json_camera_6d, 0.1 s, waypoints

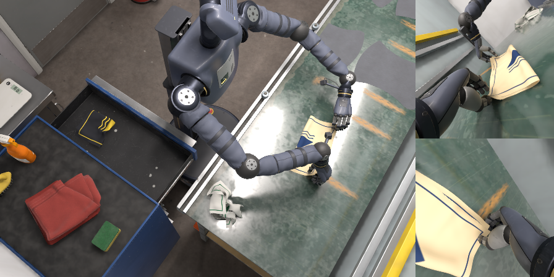R 464 151 1611, -35 29 89, 83 54 15, 13, tips 15 33 125, 21 61 125, 4 61 125, -13 61 122, -27 64 109. L 589 -58 1693, -1 80 60, 29 -57 77, 14, tips 15 -32 125, 21 -61 126, 4 -61 126, -12 -61 122, -27 -64 109. Base. Camera 1581, -2 -38 -92
{"right": {"position": [0.464, 0.151, 1.611], "rotation": [0.442, -0.788, 0.429, 0.826, 0.544, 0.149], "gripper": 0.013, "thumb": [0.015, 0.033, 0.125], "index": [0.021, 0.061, 0.125], "middle": [0.004, 0.061, 0.125], "ring": [-0.013, 0.061, 0.122], "little": [-0.027, 0.064, 0.109]}, "left": {"position": [0.589, -0.058, 1.693], "rotation": [-0.958, -0.176, 0.226, 0.287, -0.569, 0.771], "gripper": 0.014, "thumb": [0.015, -0.032, 0.125], "index": [0.021, -0.061, 0.126], "middle": [0.004, -0.061, 0.126], "ring": [-0.012, -0.061, 0.122], "little": [-0.027, -0.064, 0.109]}, "base": [0.000, 0.000, 0.000]}

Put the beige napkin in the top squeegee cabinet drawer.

{"right": {"position": [0.466, 0.151, 1.610], "rotation": [0.443, -0.788, 0.428, 0.830, 0.541, 0.138], "gripper": 0.020, "thumb": [0.015, 0.030, 0.125], "index": [0.021, 0.064, 0.125], "middle": [0.004, 0.064, 0.125], "ring": [-0.013, 0.064, 0.122], "little": [-0.027, 0.067, 0.109]}, "left": {"position": [0.591, -0.061, 1.692], "rotation": [-0.959, -0.180, 0.218, 0.282, -0.567, 0.774], "gripper": 0.020, "thumb": [0.015, -0.029, 0.125], "index": [0.021, -0.064, 0.126], "middle": [0.004, -0.064, 0.126], "ring": [-0.012, -0.064, 0.122], "little": [-0.027, -0.067, 0.109]}, "base": [0.000, 0.000, 0.000]}
